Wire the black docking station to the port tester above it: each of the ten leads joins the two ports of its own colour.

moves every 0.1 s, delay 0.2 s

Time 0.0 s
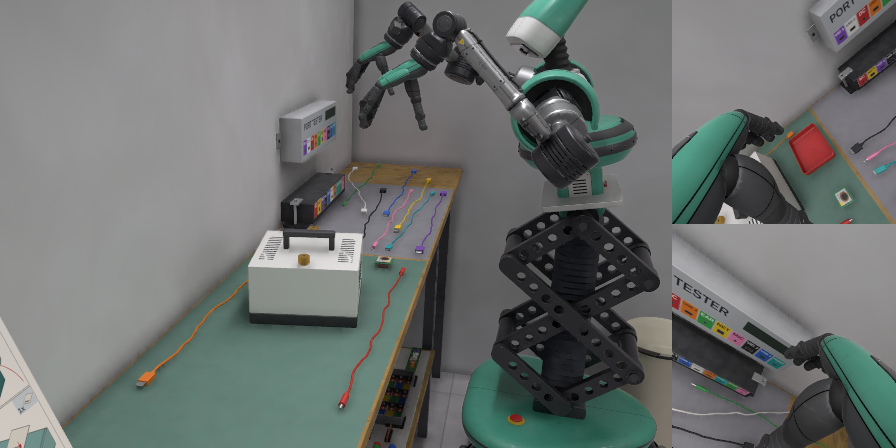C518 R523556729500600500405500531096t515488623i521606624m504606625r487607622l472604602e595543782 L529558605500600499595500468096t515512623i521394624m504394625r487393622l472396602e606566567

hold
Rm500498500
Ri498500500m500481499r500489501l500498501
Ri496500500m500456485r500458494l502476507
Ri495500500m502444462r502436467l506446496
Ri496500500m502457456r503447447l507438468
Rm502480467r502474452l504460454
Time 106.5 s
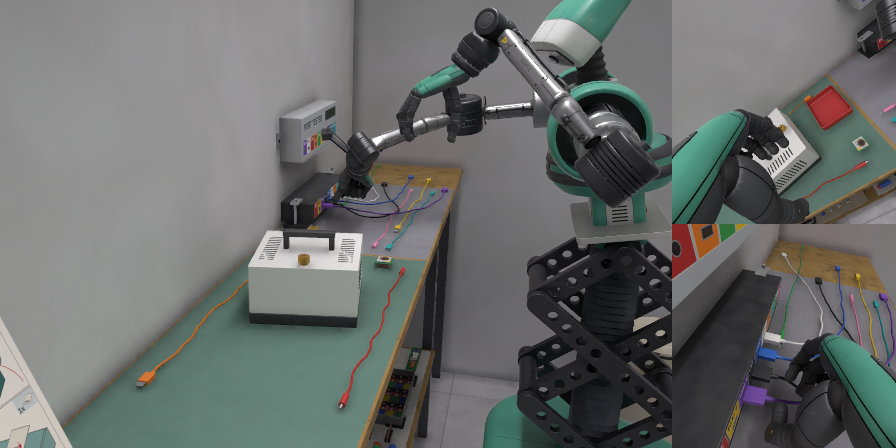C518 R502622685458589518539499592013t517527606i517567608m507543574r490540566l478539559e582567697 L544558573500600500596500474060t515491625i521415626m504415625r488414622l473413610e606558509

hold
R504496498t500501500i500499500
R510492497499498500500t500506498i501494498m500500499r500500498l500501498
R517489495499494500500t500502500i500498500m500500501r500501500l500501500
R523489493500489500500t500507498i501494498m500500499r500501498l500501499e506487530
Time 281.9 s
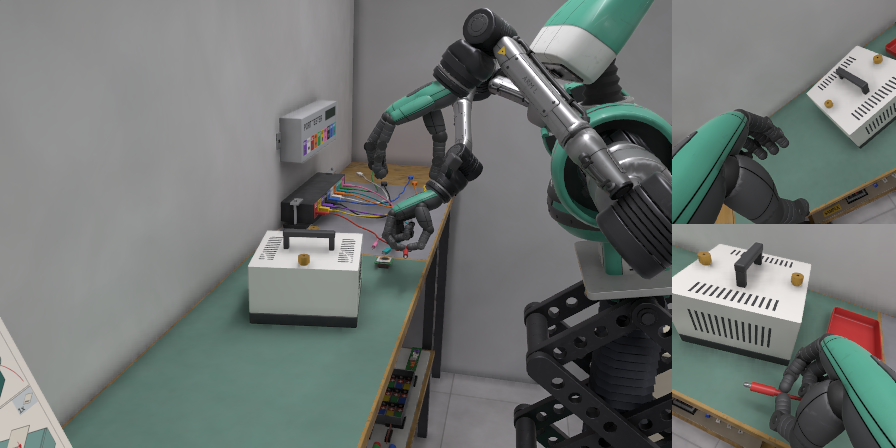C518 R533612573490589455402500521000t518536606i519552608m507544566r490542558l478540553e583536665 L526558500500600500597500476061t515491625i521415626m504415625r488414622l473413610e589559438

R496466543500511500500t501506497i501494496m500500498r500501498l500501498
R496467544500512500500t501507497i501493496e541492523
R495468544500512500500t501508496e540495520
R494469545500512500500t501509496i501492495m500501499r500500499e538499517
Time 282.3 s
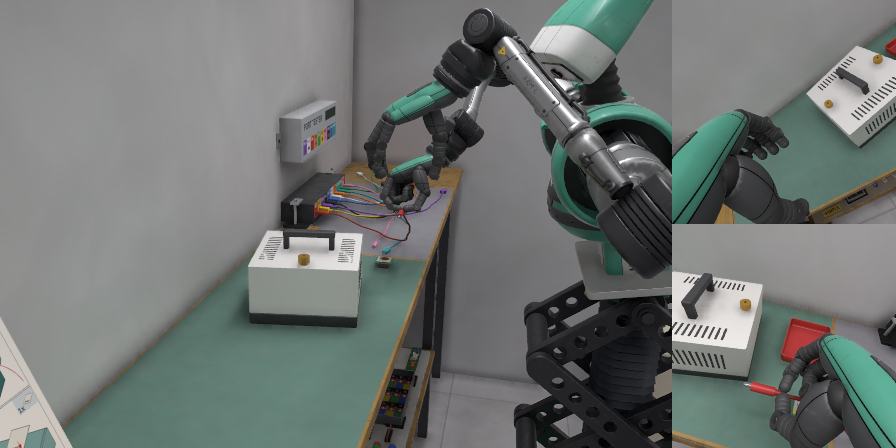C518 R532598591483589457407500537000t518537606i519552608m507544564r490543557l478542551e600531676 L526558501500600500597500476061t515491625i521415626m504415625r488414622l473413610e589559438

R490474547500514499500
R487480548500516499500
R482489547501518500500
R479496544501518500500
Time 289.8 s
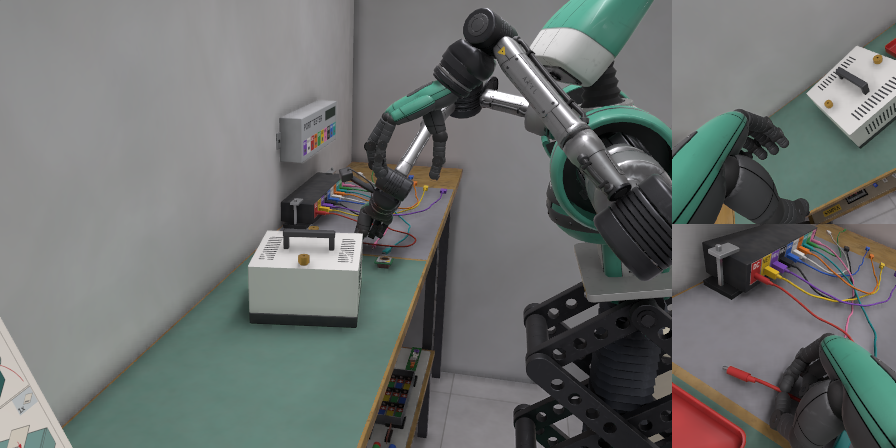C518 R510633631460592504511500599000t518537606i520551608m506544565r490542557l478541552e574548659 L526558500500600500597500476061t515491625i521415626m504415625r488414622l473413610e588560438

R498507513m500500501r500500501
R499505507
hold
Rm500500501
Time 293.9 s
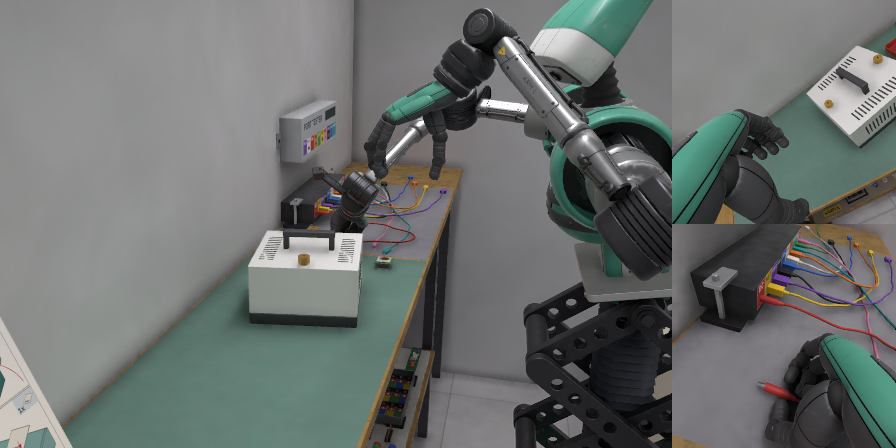C518 R496636640457589513530500595010t518529606i518564608m506543574r490540566l478539559e569554653 L526558500500600500597500476061t515491625i521415626m504415625r488414622l473413610e588560438

R500501500
Ri500495500
Rt500502500i500495500
Ri500495500
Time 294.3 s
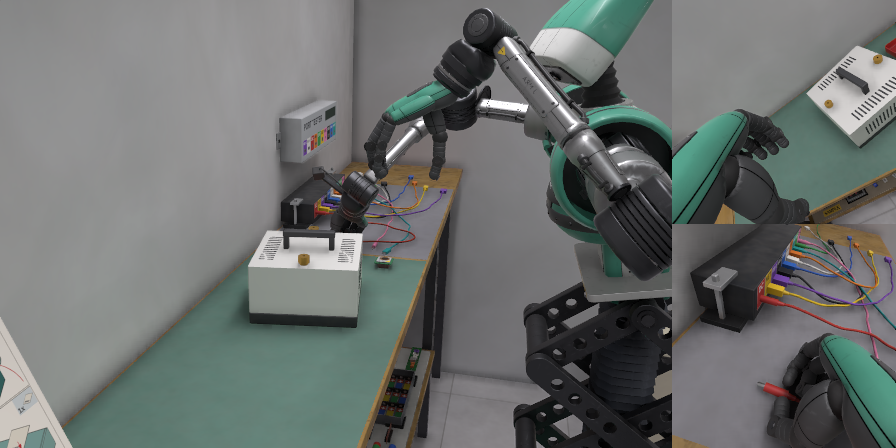C518 R496636640457589513530500595003t518533606i519560608m506543574r490540566l478539559e569554653 L526558500500600500597500476061t515491625i521415626m504415625r488414622l473413610e588560438

Rt500502500i501495500
Rt500499500i500499500
Rt500501498i500498498m500500499r500500499l500500499
Rt500504497i501496497m500500497r500500497l501500497
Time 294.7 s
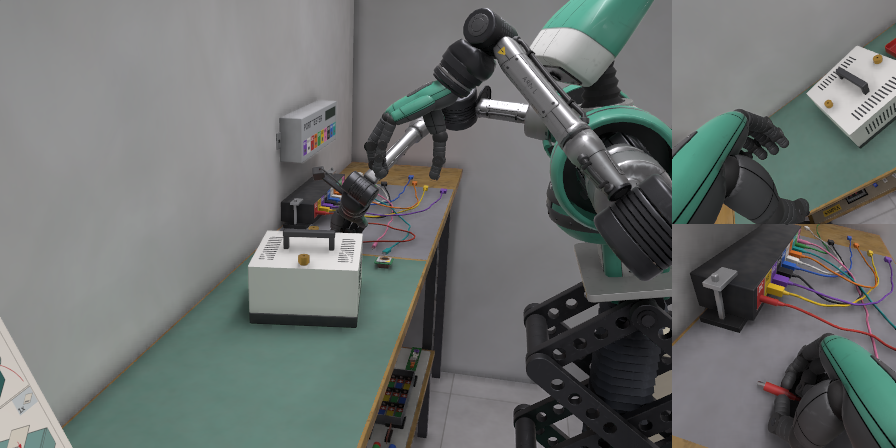C518 R497636640457589514530500595000t518535606i519556608m506543574r490540566l478539559e569554653 L526558500500600500597500476061t515491625i521415626m504415625r488414622l473413610e588560438

Rt500505497
Rt500504499m500500497r500500497
Rt500502500i500498500m500500497r500500497l501500498
Rm500500497l500500498
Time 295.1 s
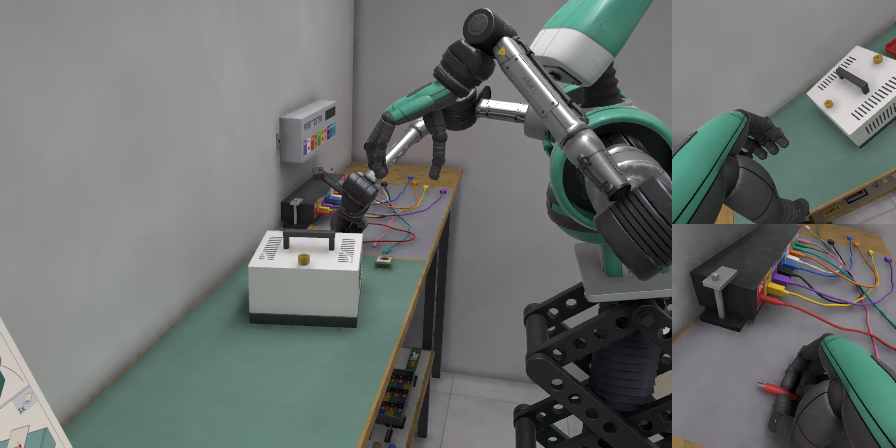C518 R496636640457589513530500595000t518535605i519555607m506543571r490540563l479539557e569554653 L526558500500600500597500476061t515491625i521415626m504415625r488414622l473413610e588560438

Rm500500497r500501497
Rl500501498
Rt500503499i500497498m500501498
Ri500496498m500501498r500501498
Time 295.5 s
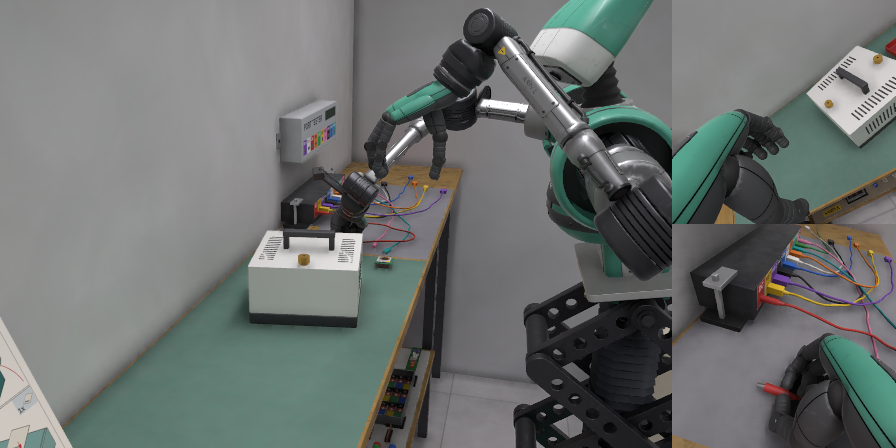C518 R496636640457589513530500595000t518535606i519555608m507543567r490541560l479540554e569554653 L526558500500600500597500476061t515491625i521415626m504415625r488414622l473413610e588560438

R500500500t501504498i501496498m500500497l500501498
R500497500m500500497r500501498
R500493500t500503499m500501498r499501498
R500490500t500501500i500498499
R500489500m500500501r500500501l500500501
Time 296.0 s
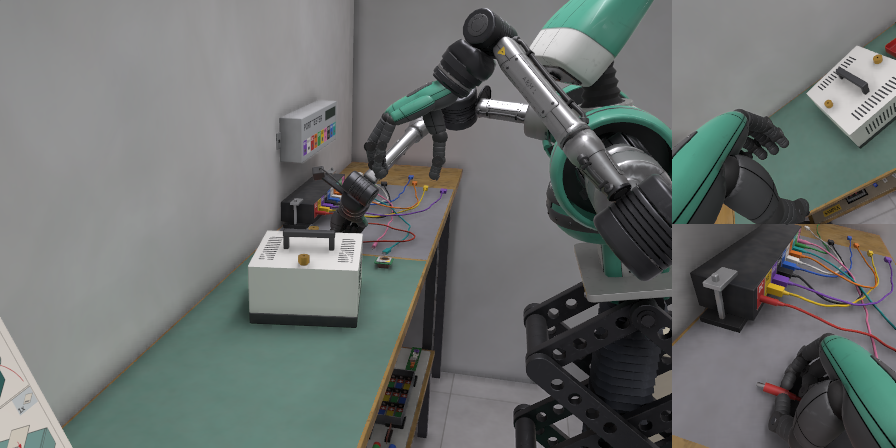C518 R496635640457589513530500595000t518535605i519555607m507544564r490542557l478541552e569554653 L526558500500600500597500476061t515491625i521415626m504415625r488414622l473413610e588560438

R500490500m500499502
R500492500t500503499m500499503
R500496500r500500501l501500501
hold
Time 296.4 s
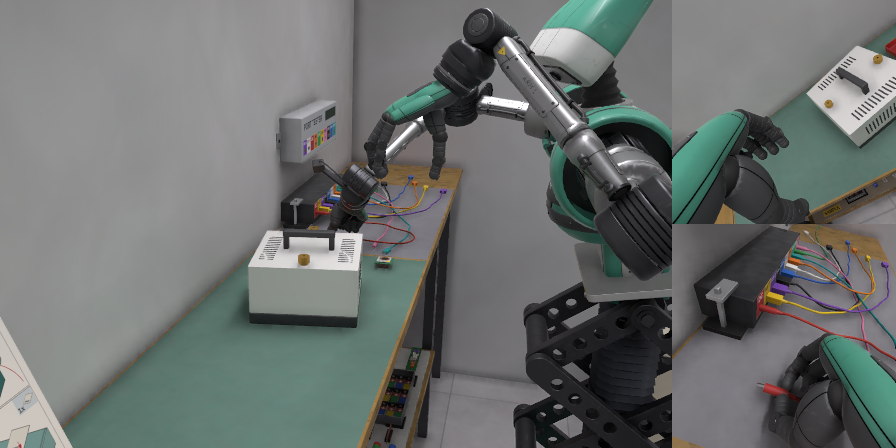C518 R496631640457589513530500595000t518535606i519555607m507544565r490542558l478541553e570552654 L526558500500600500597500476061t515491625i521415626m504415625r488414622l473413610e588560438

hold
R501493500i500497499e501493499
R502485500i501496499
R504473500
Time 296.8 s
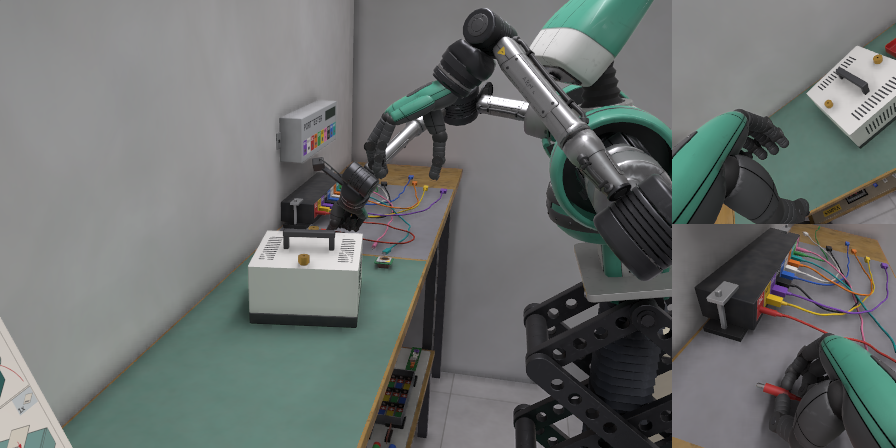C518 R497630640457589514530500595000t518535606i519555608m507544566r490542559l479541553e570551654 L526558500500600500597500476061t515491625i521415626m504415625r488414622l473413610e588559438

R507466501500499500500t501503499i501496498m500500499
R508457505500498500500t500504499r500500499l500500499
R510454508500496500500
R512451512500494500500t500504498
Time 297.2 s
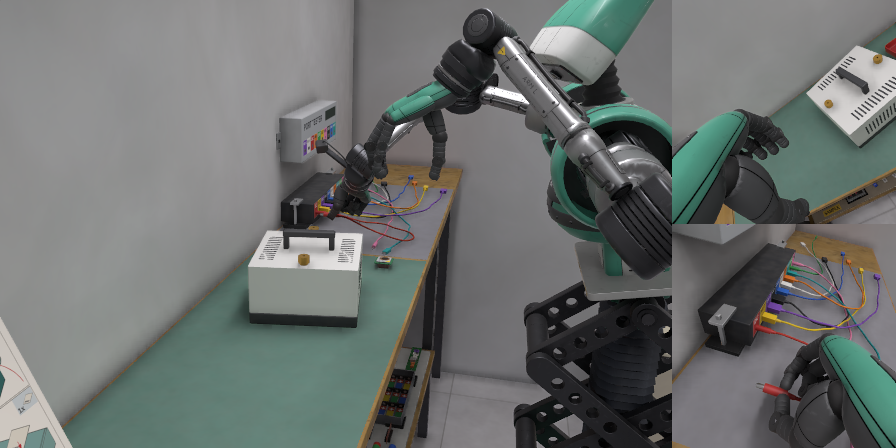C518 R499616641457589513528500596000t518535606i519555608m507544566r490542559l479541553e574543657 L526558500500600500597500476061t515491625i521415626m504415625r488414622l473413610e589559438

R513450516500493500500t501505497i501495497m500501499
R512452523500494499500t501506497i501494497m500501498r499501499l500501499
R510457528500496499500i501493496r499501498
R505469530500498500500t500504499i500496498
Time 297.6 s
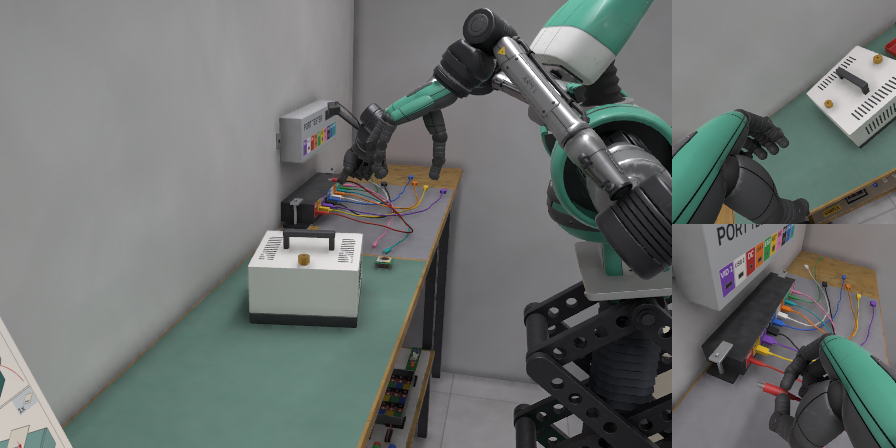C518 R504596648456589509520500598000t518536606i519555608m507545565r490542558l478541552e586534667 L526558500500600500597500476061t515491625i521415626m504415625r488414622l473413610e589559438

R501481531500500500500t500503499
R497489536500502500500m500500501r500500501l501499500e512498508
R495491541500504500500l501499501
R494492547500505500500
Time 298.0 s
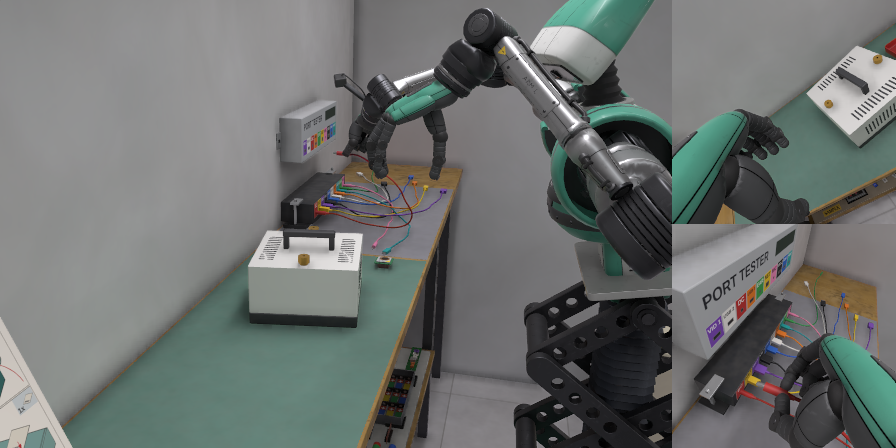C518 R505586661456589508519500598000t518536606i519555608m507545564r490543557l478542552e594532672 L526558500500600500597500476061t515491625i521415626m504415625r488414622l473413610e589559438

R493495550500505500500
R488501544501504501500
R484508533501503501500t501504498i501495497
R484511518t500505498m500500499r500500499l500500499
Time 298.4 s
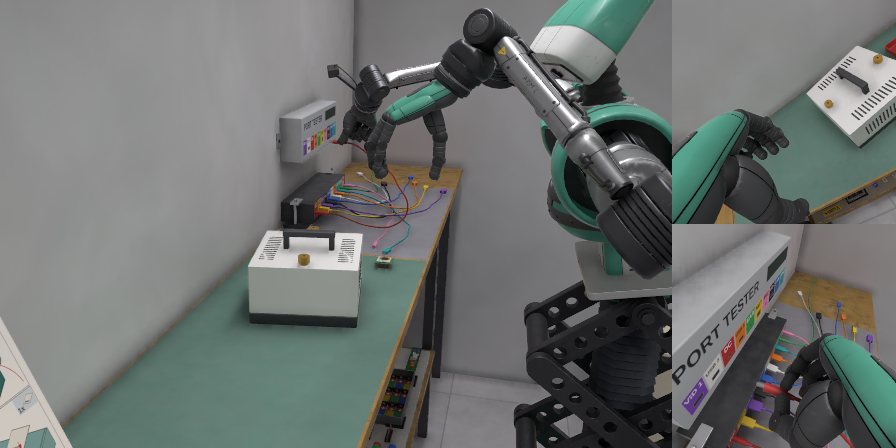C518 R501584681457589511525501597000t518536606i519555608m507545564r490543558l479541553e597534675 L526558501500600500597500476061t515491625i521415626m504415625r488414622l473413610e589559438

R487510507t500506497i501494496
R493506501i501493496r500500498l500501499
Rt500504498i501495497m500500499
Rt501503499i501496498m499500500r500501500
